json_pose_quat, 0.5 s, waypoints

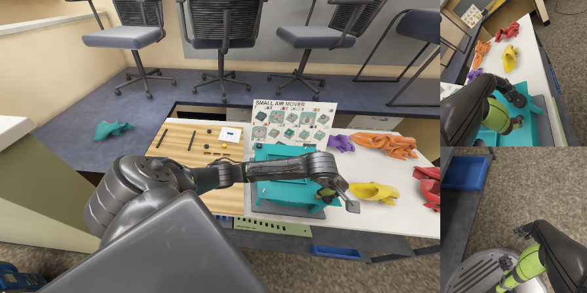R 141 -259 501, 16 70 -69, 54 -65 -53, 96, tips 15 -12 123, 21 106 124, 4 106 125, -13 107 122, -28 104 102. L 508 10 915, 2 -1 -100, -90 44 -2, 35, tips 15 -23 124, 24 -76 126, 6 -71 125, -10 -40 66, -21 -39 60. Base. Head 50 47. Camera 73 63 1425, 44 53 -73, 77 -64 0
{"right": {"position": [0.141, -0.259, 0.501], "rotation": [0.346, -0.890, -0.235, -0.182], "gripper": 0.096, "thumb": [0.015, -0.012, 0.123], "index": [0.021, 0.106, 0.124], "middle": [0.004, 0.106, 0.125], "ring": [-0.013, 0.107, 0.122], "little": [-0.028, 0.104, 0.102]}, "left": {"position": [0.508, 0.010, 0.915], "rotation": [0.003, -0.529, 0.848, -0.011], "gripper": 0.035, "thumb": [0.015, -0.023, 0.124], "index": [0.024, -0.076, 0.126], "middle": [0.006, -0.071, 0.125], "ring": [-0.010, -0.040, 0.066], "little": [-0.021, -0.039, 0.060]}, "base": [0.000, 0.000, 0.000], "head": [0.877, 0.813]}

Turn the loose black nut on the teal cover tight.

{"right": {"position": [0.141, -0.260, 0.500], "rotation": [0.347, -0.890, -0.235, -0.183]}, "left": {"position": [0.490, -0.023, 0.916], "rotation": [0.003, -0.534, 0.845, -0.010], "gripper": 0.032, "index": [0.024, -0.070, 0.125]}}
